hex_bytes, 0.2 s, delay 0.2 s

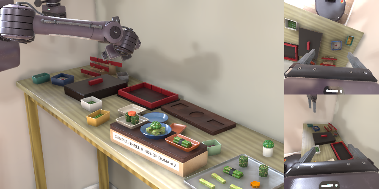R -96 456 1622, -17 41 90, 91 -28 29, 110. L -398 468 2008, 0 100 0, -76 0 65, 110. Base. Camera 733, -1 36 93, 100 3 0

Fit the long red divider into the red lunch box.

7E68177F98008008000007F77E48028008008000008A8615846
